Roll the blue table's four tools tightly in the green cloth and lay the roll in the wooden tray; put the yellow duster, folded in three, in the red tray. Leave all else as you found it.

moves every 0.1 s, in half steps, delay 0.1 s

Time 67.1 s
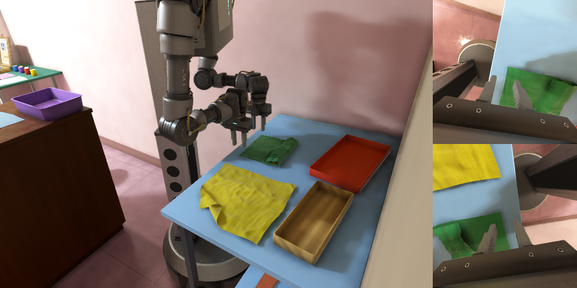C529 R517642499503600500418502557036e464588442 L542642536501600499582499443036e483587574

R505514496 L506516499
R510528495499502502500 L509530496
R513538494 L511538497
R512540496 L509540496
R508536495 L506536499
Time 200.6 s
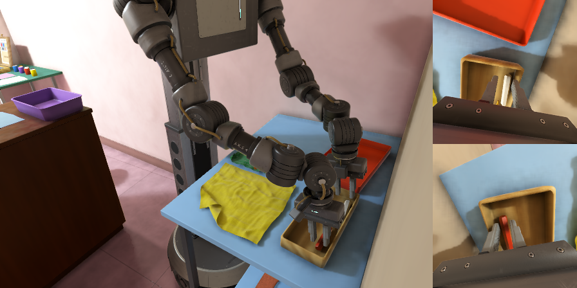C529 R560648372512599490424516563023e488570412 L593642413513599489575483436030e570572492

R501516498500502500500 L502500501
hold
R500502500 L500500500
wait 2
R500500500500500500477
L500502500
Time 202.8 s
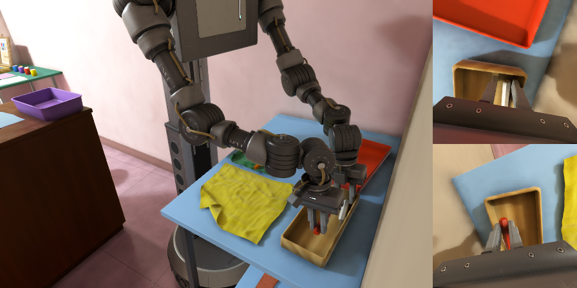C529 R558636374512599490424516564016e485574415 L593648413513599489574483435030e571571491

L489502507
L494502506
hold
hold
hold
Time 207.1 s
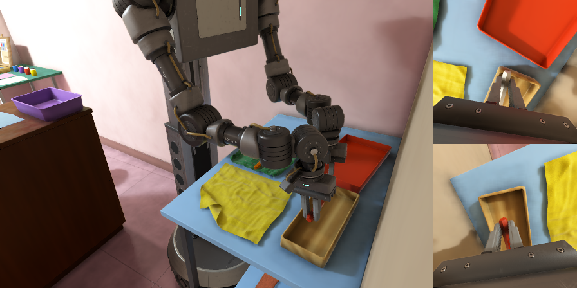C529 R554630382511599491424514564016e482578424 L581638431509599494586489451016e558584509

R480510612506498506500 L466502608501508503500
R480510612 L467502611501508503500
R480508612504500505500 L466502608499508502500
R481508615 L465502610502508504500
R482508613503498502500 L466502608509508505500
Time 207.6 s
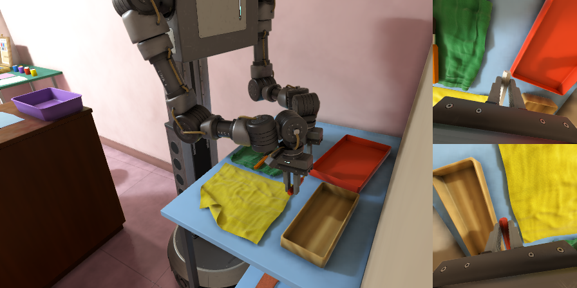C529 R548633414507600494423509564016e474586446 L571638462507600493582490444016e540591540

R482510613504498500500 L464506607510510506500
R481512611 L466510606509508508500
R481518611504500498500 L469512600507506507500
R481520611505498496500 L471510593505504503500
R482522606504498500500 L477508575
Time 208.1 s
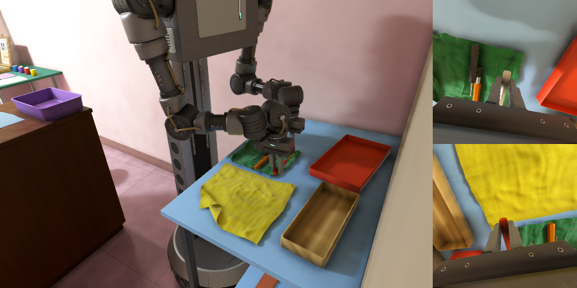C529 R543636441507600496423508563016e465589454 L563639488501600499579499438016e525588554

R483520596505500503500 L485506554
R489518575504500505500 L493504526
R493514554 L498502508
R495508527503500502500
hold
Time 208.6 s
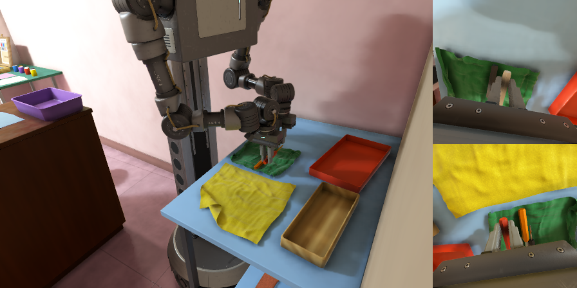C529 R539641464505600499422505563016e461589458 L560641500501600500578500437016e520585565

hold
hold
R501512503499500502500 L499512497
R500526504499500506500 L499526494
R501534503500500507500 L500534493
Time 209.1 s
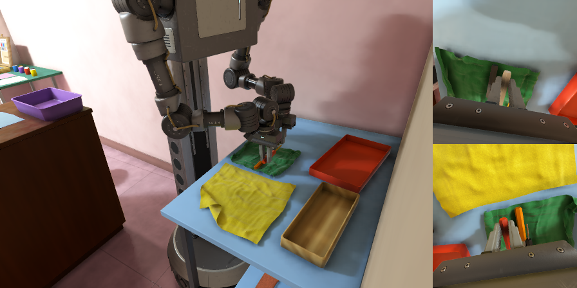C529 R539643466504600500422503563016e462589457 L559642500501600500578500438016e522585566

R501532503501500506500 L500534496
R499528502 L501528498
R497522501500500500510 L500520500499500502510
R498512499500500500508 L498510499500500500508
hold
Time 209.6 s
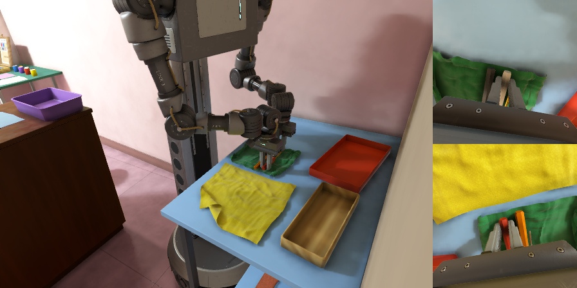C529 R539650466500600500422500563016e464589455 L560649499500600500578500438016e527586567

hold
hold
hold
hold
R500500500
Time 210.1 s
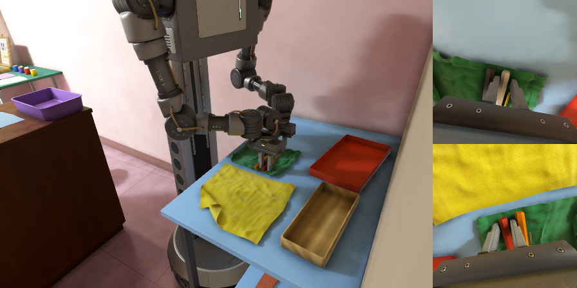C529 R539650466500600500422500563024e464589455 L560650499500600500578500438024e528586567

hold
hold
R504480498501500498500 L510476495500500500512
R508460491500500496512 L523454486
R522458476500500493500 L548456468501500503500
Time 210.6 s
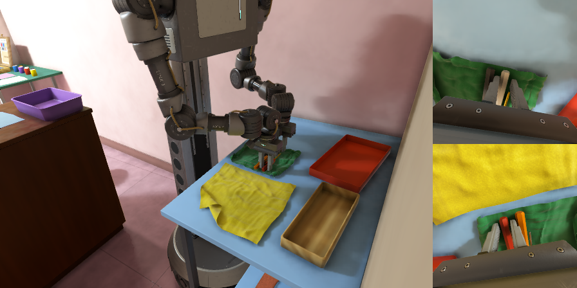C529 R540648466501600500422500563024e464589457 L561647498500600500578500438024e523586563

R533470462499500490500 L570476454
R537484459498500487500 L573490453
R533494466498500487500 L559498466
R518498483 L532500482
R505498496 L509498496
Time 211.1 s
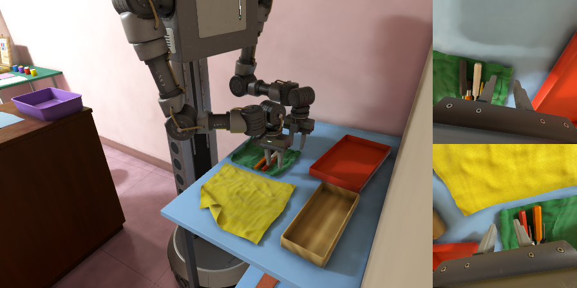C529 R547642457510599499423508563036e466589453 L577642488499600501578501437036e527590546

hold
hold
hold
R500502496 L501502494502502501500 B499500501
R499500494 L502500492 B498500504
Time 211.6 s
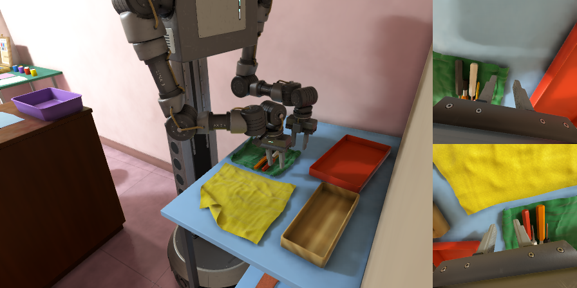C529 R547642457511599499423509563036e466589453 L577642488499600501578501437036e528590546

R499500494500502500500 L502498492500502500500 B498500508
R500500493 L501500491 B497500511
R503500488500502500500 L502500485500502500500 B496500514
R501500484500504500500 L505500480500504500500 B495500516
R500500481500504500500 L505500477500506500500 B494500519
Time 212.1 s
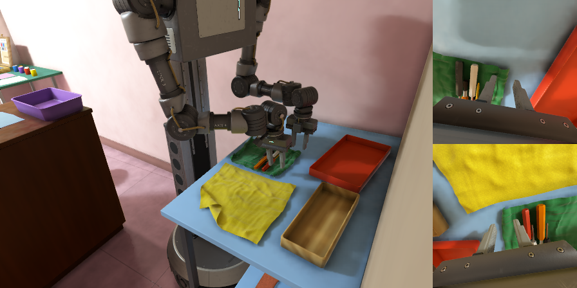C529 R548642458511599500422509561036e467589453 L577642490499600501579502439036e528590547

R498500477500506500500 L502500473500506500500 B493500520
R497498475498506499500 L503500469500506500500 B493500522
R495500474498508499500 L505498465500506500500 B493500523
R496500469500508500500 L506500464500508500500 B493500524
R496500469500508500500 L505500461500510500500 B493500523
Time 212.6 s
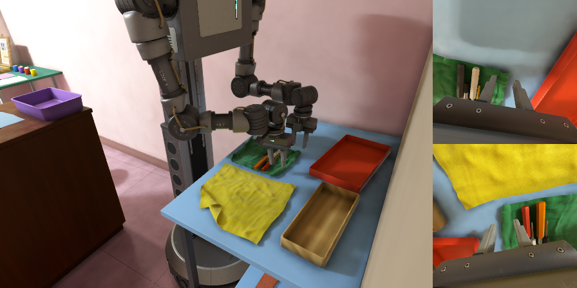C529 R549642460511599499421509560036e468589453 L577642492499600501580502440036e528590548

R494500471500510500500 L504500460498510499500 B493500522
R493500470500510500500 L502498459498508499500 B493500522
R492500471500508500500 L502498462500508500500 B493500521
R492500471500508500500 L500500465500508500500 B494500519
R493500472500508500500 L500500465500508500500 B494500517
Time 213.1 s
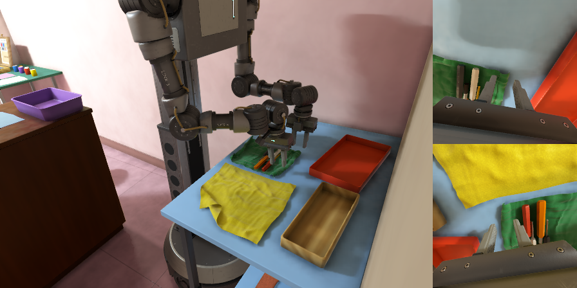C529 R550642460511599500420509560036e468589454 L578642492499600501580501440036e528590549

R493500477500508500500 L500500469500508500500 B495500514
R492500479500508500500 L502498471500506500500 B496500511
R491500480500506500500 L499500476499506502500 B498500509
R493500484500504500500 L498500480 B498500506
R495500490 L498500485500504500500
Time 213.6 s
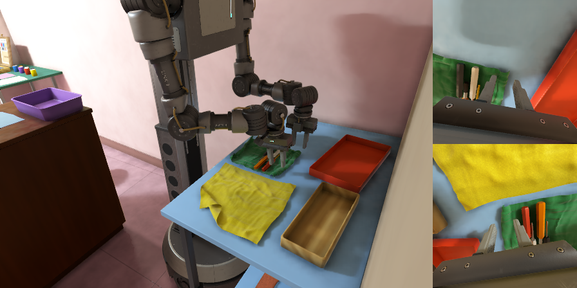C529 R549642459511599500422509561036e467590454 L577642490499600501579502439036e529590548

R494500491500502500500 L497500489
R494500494500504500500 L498500492500502500500
R498500496 L499500494500502500500
R498500499
hold
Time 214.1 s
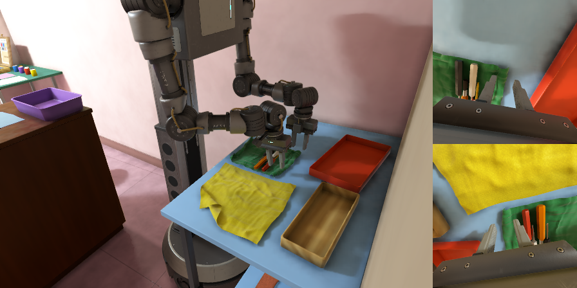C529 R547642457511599500423509563036e466590454 L577642488499600501578502437036e530589547

hold
R504514498500500507500 L501514498
R509530494502500515500 L505530496
R510538492501500517500 L508540495
R508538495501500514500 L508542495
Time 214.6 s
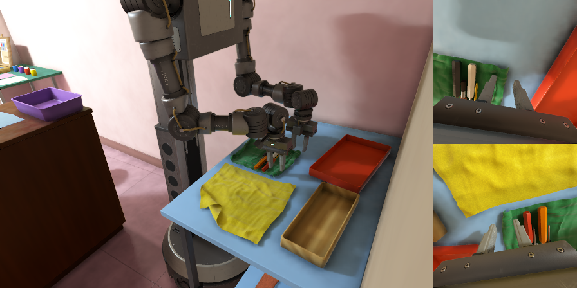C529 R548645456506600500423504563036e469589454 L577645488499600501578502437036e531589547

R504534498 L502536497
R500526500501500503491 L500526500498500499491
R494514501 L495514504
R491510504500500500483 L491510506500500500482
R492510505 L490510508
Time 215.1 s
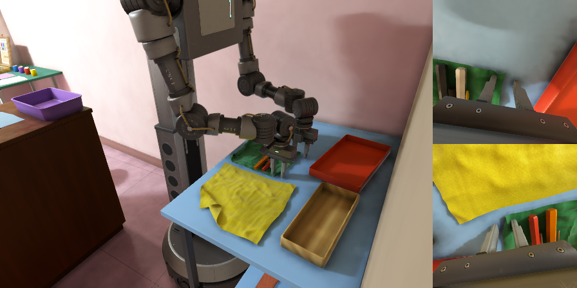C529 R549652456499600501422499563027e474588452 L578652487499600501578501437035e535589549

R492510505500500500491 L494510506500500500489
R489510507 L491510506
R490510505500500500495 L493510507500500500495
L492510509500500500495
R493510503
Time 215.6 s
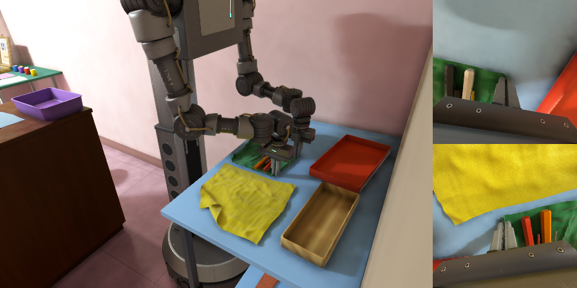C529 R547652458499600501422499563002e472589453 L576652489499600501578501437002e533590551

hold
hold
hold
R493498503 L493494507
R490486505 L488478512
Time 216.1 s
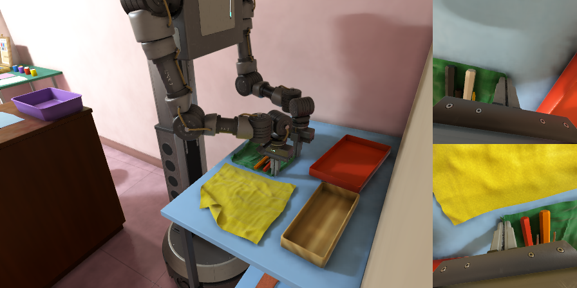C529 R547652458499600500422499563002e472589453 L575652489500600501578501437002e533590551

R486470508501500498500 L481460516
R481462512499500497500 L469456523
R472466518498500496500 L461466532
R464476525498500496500 L454482537498500499500
R459490529 L452496541
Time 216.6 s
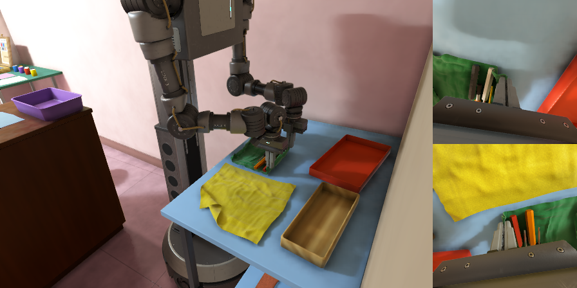C529 R540644462501600500422501563002e464590459 L567643496500600500578500437002e520591556

R461500530 L450504542
R463508529 L452510541
R465512526501500503500 L455514538
R471512520 L464514532
R479510515 L474512524
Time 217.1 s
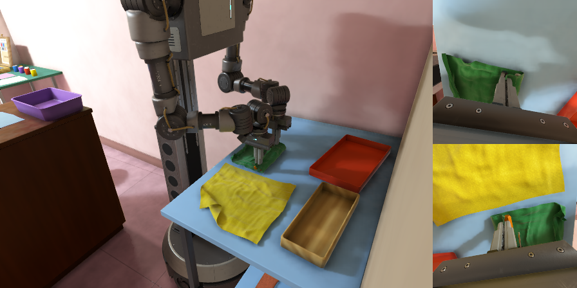C529 R531645469501600500422501563002e456591459 L555645505500600500578500437002e513590567

R489506507 L487508513
L497504505
hold
hold
R498500499499500502513 L501500503501500498513
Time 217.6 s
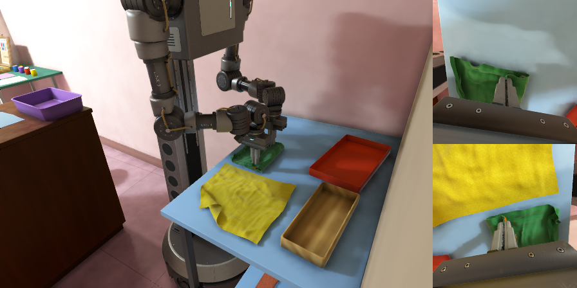C529 R529646470501600500422500563002e454591459 L552646508500600500578500437002e511589571

R497500501 L498500503
R499500502499500497500
R500496500500500496500 L501496498
R499474502501500491500 L500476500
R493456507501500487531 L492458505500500500531
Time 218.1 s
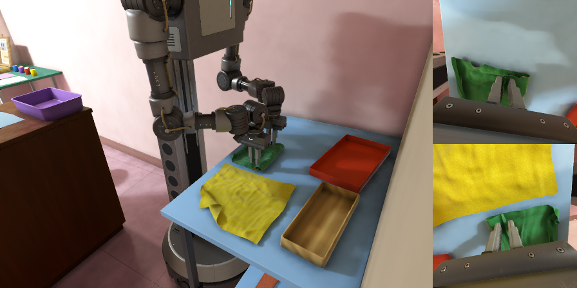C529 R529645471502600500422502563015e453591458 L552645508501600500578500437015e512589572

R468460529500500488500 L468462525
R442478551501500494500 L446476546
R430494565 L433492555
R431504563503500502500 L433504555
R444508553502500504500 L446508546
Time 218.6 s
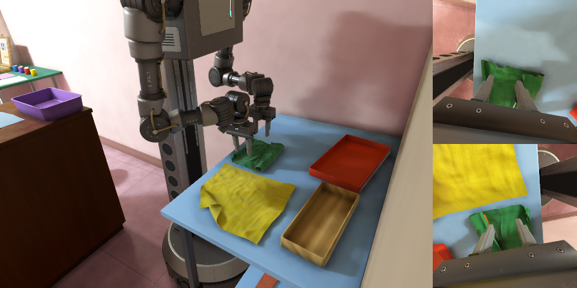C529 R515639483509600501423506563046e440590455 L539639519501600500578499437046e501585584

R457508539 L457508535
R479504520501500503500 L478504517
R493502507 L492502505
R499502502
hold
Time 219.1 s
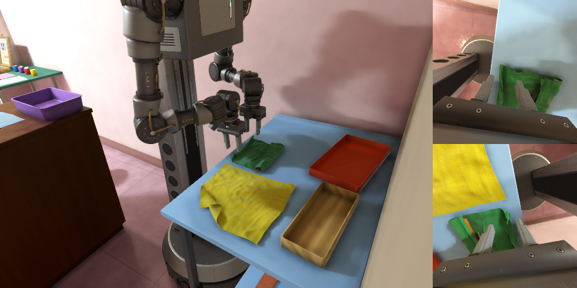C529 R509640488507600502423505563046e438590453 L533640523501600500578499437046e502583592

hold
hold
R502500501
R503498499 L502502501
R503498499
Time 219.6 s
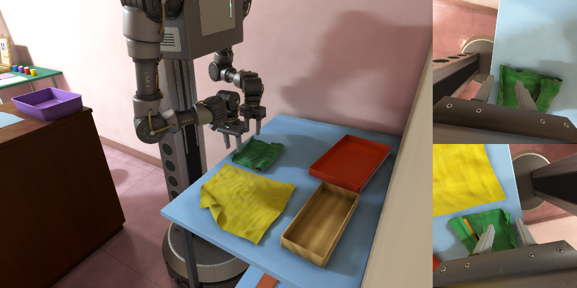C529 R510640489507600502423504563046e438590453 L533640523501600500578500437046e501583592

hold
hold
hold
R497512501500500504492 L496510502500500500486
R497526501499500506500 L492522505
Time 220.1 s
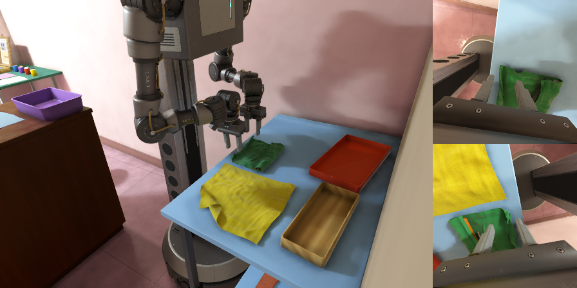C529 R510640488506600502423504563043e438590454 L533641524501600500578500437043e502583593

R498532503498500508500 L494530506
R499532502496500510500 L495532504
R497532501 L496534502
R498530499 L498532503
R498526499 L500526500
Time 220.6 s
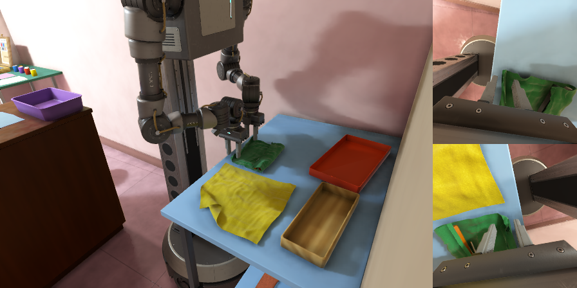C529 R509649489500600500423500563038e442590452 L532649525501600500578500437032e513583597

R500520500 L498518499
R500510500 L498510499
hold
L500500500
R500500500500498500487 L500500500499500502489
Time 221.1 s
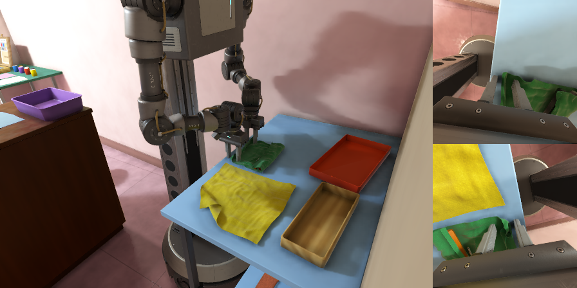C529 R509652489501600500423500563038e443590451 L532652525501600500578500437032e517584598

R500500500
L500502500500500500500
hold
hold
hold
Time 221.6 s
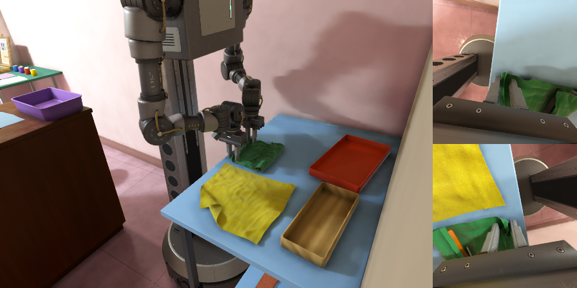C529 R509652489501600500422500563025e444590451 L532652525500600500578500437021e516584598

R500500500500500500490 L500502500500500500490
R500500500500500500490
R500500500500500500497
hold
hold
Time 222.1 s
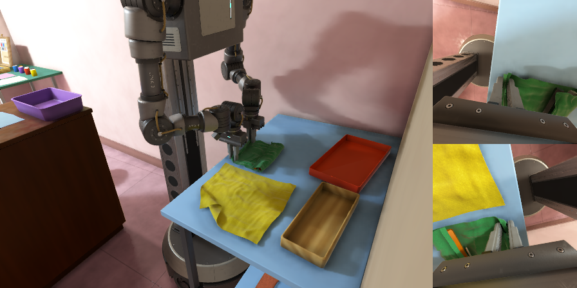C529 R509652489501600500422500563012e444590451 L532652525500600500578499437011e517584598

hold
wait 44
R500500500500500500494 L499502502502500501494
R500502500500500500494 L499502502502500501494
R500502500500500500494 L499502502500500500494
hold
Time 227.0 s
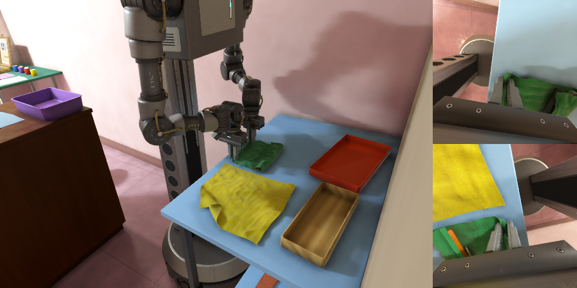C529 R509652489501600500422501563006e444590451 L532652525500600500578500437003e516584597

L500502500
hold
hold
hold
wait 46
R502486497 L504486498
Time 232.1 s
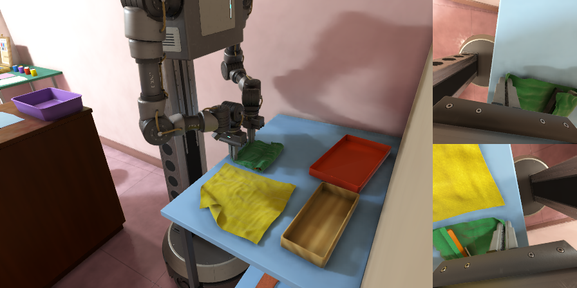C529 R509652489501600500422501563005e444590451 L532652525500600500578500437003e516584598

R507470493 L509466494
R513456490501502494500 L516448486
R519448484502500489500 L523440481498500499500
R529446476502500485500 L532440475496500495500
R537450471502500485500 L543446468493500493500
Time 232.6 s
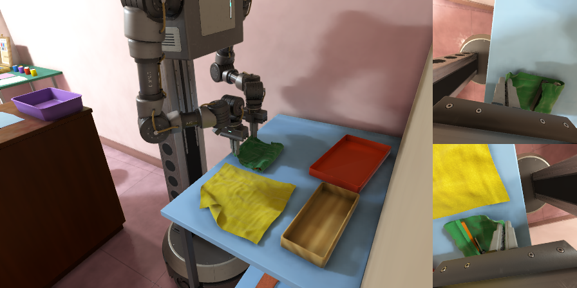C529 R512643487505600501422503563004e441590454 L535642522500600499578499437003e501584590

R547458466501500487500 L554454463491500492500
R551466463500500488500 L557462457491500492500
R551474459497500489500 L559472454492500490500
R552482457 L558482451492500490500
R553494455497500498500 L560496452
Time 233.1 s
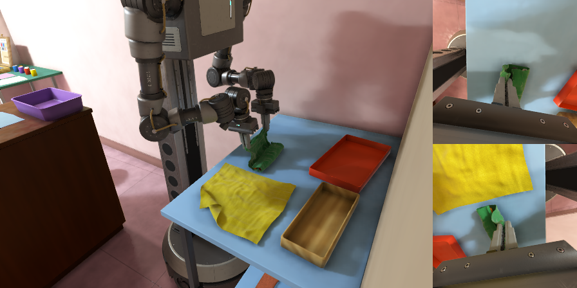C529 R524633477516599502423512563004e442590457 L548631512507599491577489438003e500586577

R555506456496502502500 L562506453
R553518455496502507500 L561518455503500502500
R550528458498500511500 L558530456509500505500
R545538462499500513500 L551540459509500508500
R542544467501500514500 L546546463509500508500
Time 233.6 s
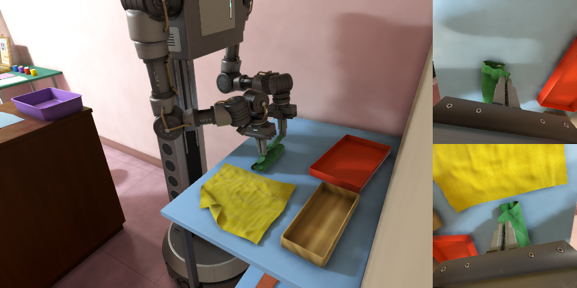C529 R538635466513599500423510563004e456591459 L564634500507599492577490437003e513590562

R536546473501500514500 L539550470509500508500
R527544479500500512500 L534550476507500507500
R519536484499500509500 L525544482504500505500
R512526488 L515532488502500501500
R506514494 L506516494
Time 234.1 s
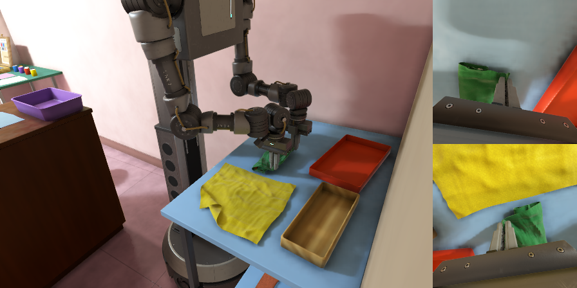C529 R546647459501600500422501563004e470589456 L574646492500600500578500437003e528590553

R501504498500500500500
hold
hold
R498504499500500500512 L500502500500500500513
R498506499 L500506500
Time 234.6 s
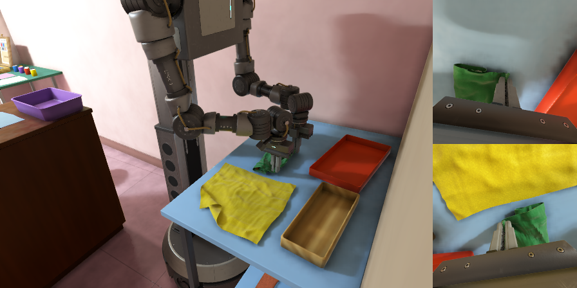C529 R547648459500600500422500563004e471589455 L575648491500600500578500437003e530590553

hold
R500498500 L500498500
R502482501498500496500 L500476500499500497500
R499466502495498492540 L496458502496498495540
R489456510494496491540 L478454512493498493540
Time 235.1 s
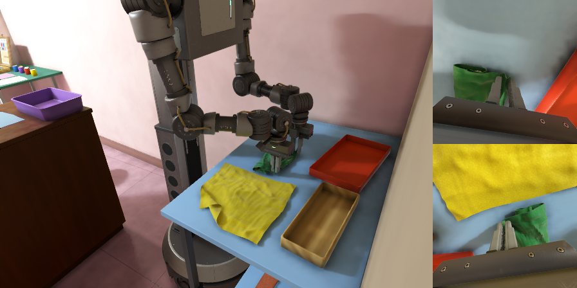C529 R547648459501600500422501563008e471589454 L575647491501600500578499437016e529590553

R477456521494496491540 L457462525494498491540
R466470533494498491540 L442478533495496490540
R461488537494498491537 L439492535494496491529
R465498535494498494500 L448500531494498494500
R473500525495498497500 L459500524496498495500
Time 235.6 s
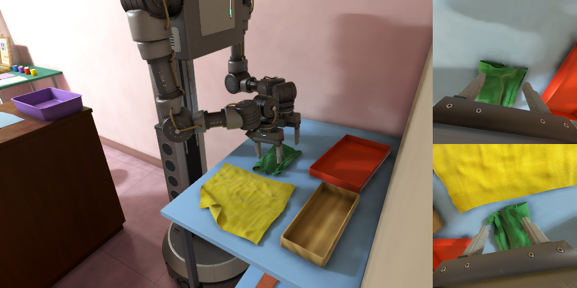C529 R540639466510599493421512560087e460590451 L562639498510599493579488440088e520590570

R485500512498498499500 L478500512
hold
hold
hold
R500514500 L497516501
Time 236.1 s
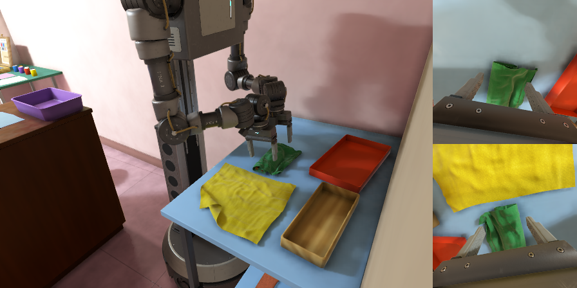C529 R537639468511599492421514559088e458591450 L559639501511599492579486441088e521590574

R499530502 L497530501
R500538500 L501538503
R500538500 L502536501
R500534500 L500532500
R500528500500500500472 L498528499498500499472
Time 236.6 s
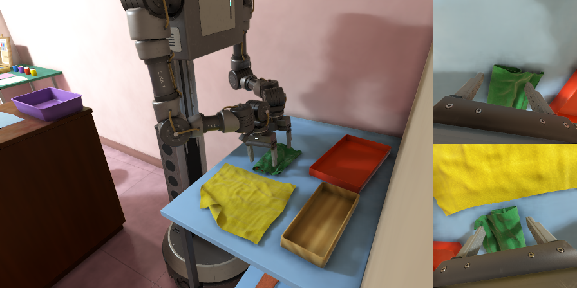C529 R537646468511599491421514559088e460590445 L558646501511599492579486441088e526590577

R499516502 L498516499
R500506500500500500460 L500508500500500500460
R500502500500500500460 L500504500499500502460
R498504499500500500460 L500504500499500502460
R498504499500500500490 L497504501500500500490
